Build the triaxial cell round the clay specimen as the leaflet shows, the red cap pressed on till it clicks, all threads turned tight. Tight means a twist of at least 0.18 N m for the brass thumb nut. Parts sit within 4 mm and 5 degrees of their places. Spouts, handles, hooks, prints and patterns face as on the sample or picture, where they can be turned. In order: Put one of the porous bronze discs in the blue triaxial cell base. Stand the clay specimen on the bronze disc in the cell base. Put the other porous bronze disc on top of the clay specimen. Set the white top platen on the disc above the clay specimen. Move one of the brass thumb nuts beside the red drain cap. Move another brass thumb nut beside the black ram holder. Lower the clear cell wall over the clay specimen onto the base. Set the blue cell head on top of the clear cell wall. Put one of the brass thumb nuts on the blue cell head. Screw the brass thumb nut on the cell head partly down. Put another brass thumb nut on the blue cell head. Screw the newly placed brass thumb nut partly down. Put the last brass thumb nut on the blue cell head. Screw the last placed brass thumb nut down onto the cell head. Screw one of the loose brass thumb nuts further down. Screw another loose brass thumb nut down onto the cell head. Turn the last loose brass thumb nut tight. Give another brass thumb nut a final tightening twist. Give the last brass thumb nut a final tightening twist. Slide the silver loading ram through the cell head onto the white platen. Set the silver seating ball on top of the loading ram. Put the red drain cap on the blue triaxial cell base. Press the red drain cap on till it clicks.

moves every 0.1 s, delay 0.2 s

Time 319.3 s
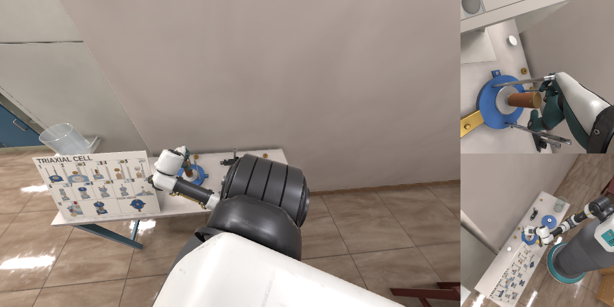C550 R449650359534591524442500581028t516517607i516576608m506544571r490540563l478540556e514632295 E431550

R498483499
R494476501499497501500r500500502
R488476504498492501500
R484483506497489501500
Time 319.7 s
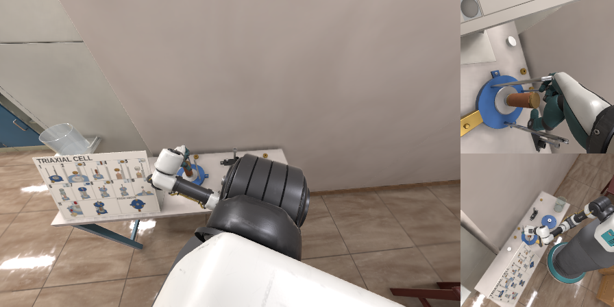C550 R449648359534591524442500581027t516518606i516576608m506544574r490540565l478539559e513632296 E431550

R483490506497489501500
R488496504498492501500
R493498501499496501500
hold
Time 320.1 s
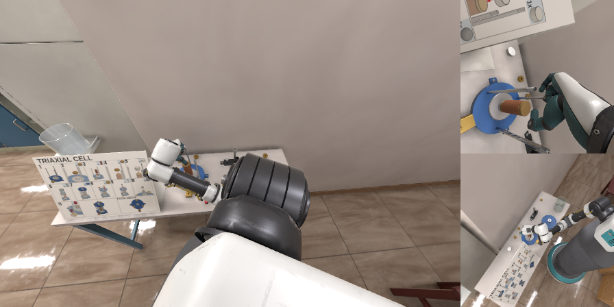C550 R444641361530592525433502574027t516518606i516576608m506544574r490540566l478539559e511630302 E431550

hold
hold
hold
hold
R500499500
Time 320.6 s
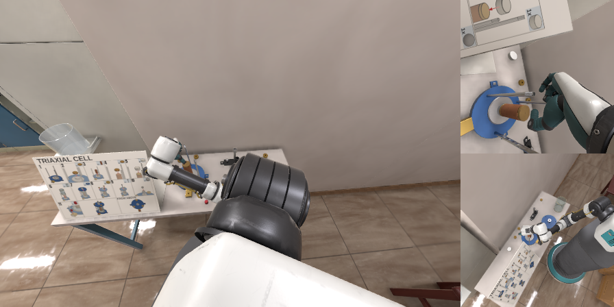C550 R442641361528593525430502572027t516518606i516576608m506544574r490540566l478539559e510630303 E431550

R500500500
hold
hold
hold
hold
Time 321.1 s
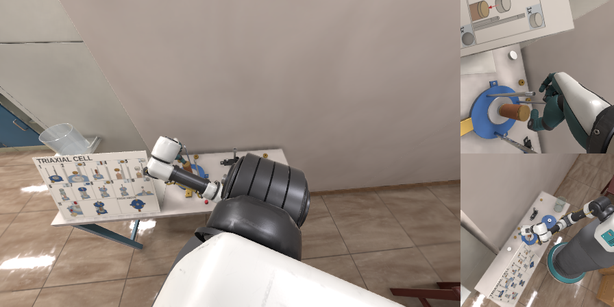C550 R442641362529593525430502572027t516518606i516576608m506544574r490540566l478539559e511630303 E431550

Rt501498504i499503505
Rt503491512i498512514
Rt500481517i499523516
Rt497475512i500524509
Rt499480505i501515502
Rt500489500i501506499
Rt500495499
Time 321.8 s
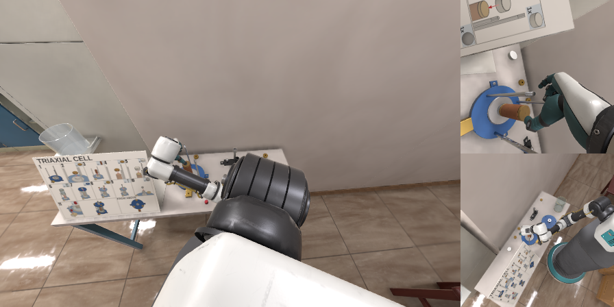C550 R442641362529593525430502572057t516500623i515599624m506544574r490540566l478539559e511630303 E431550

hold
hold
hold
hold
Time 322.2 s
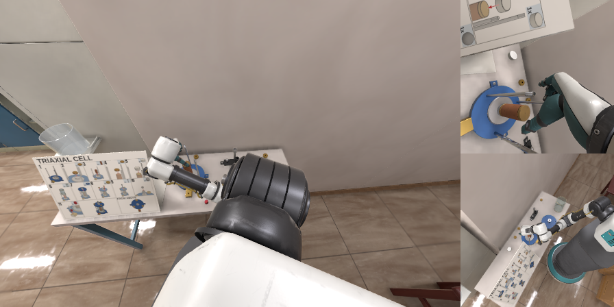C550 R442641362529593525430502572070t515488623i516601625m506544574r490540566l478539559e511630303 E431550

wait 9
R494489501499496500500t500511501i500495500
R487482504497491501500t500517501i500489500
R478484507496486502500t500516501
R473494509495482502500t500514500
R470502510494480503500t499512500i499492499
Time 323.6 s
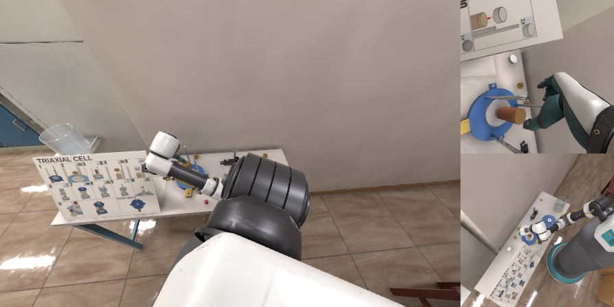C550 R439638363526593525425503566053t515500624i516592627m506544574r490540566l478539559e509628307 E431550

R470504510494480503500t499506500i499489500
R470505510493480503500t500505500i500494500
R470505509494479503500i500496500
R470505510494479503500t501504500i501497500r500500499
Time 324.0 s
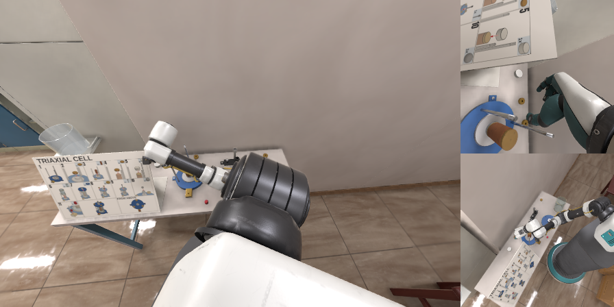C550 R428639367517596523411506545036t515512624i515582625m506544574r490540566l478539559e507624315 E431550

R470506510494479503500t500501500i500498500r500499500
R470506511494480503500t500504500i500494500r500500499
R469506510494480504500t500499500i499500500r500500501
R470508510494480503500i500501500
